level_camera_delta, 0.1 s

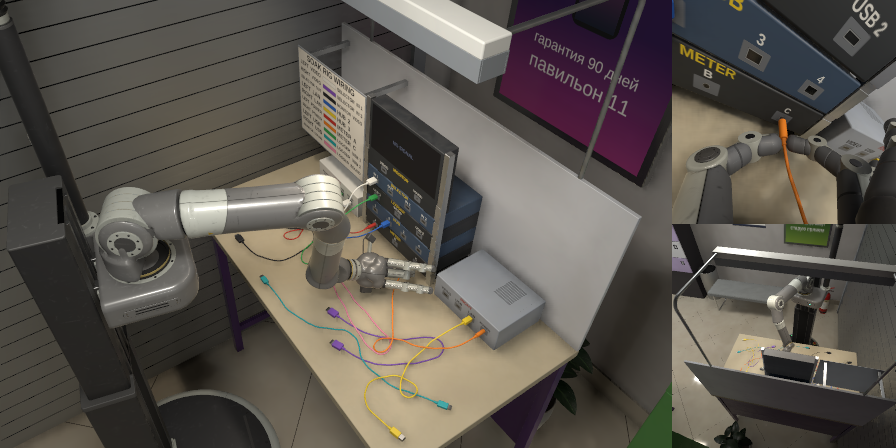R 204 1302 1184, 88 36 32, 47 -49 -74, 4, tips 0 -15 158, 30 124 157, 0 12 161, -30 124 158. Camera 1338, 0 69 73, 100 0 0

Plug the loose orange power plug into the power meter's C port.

R501499500500500500496t500504497i500497503m500492495r500498501
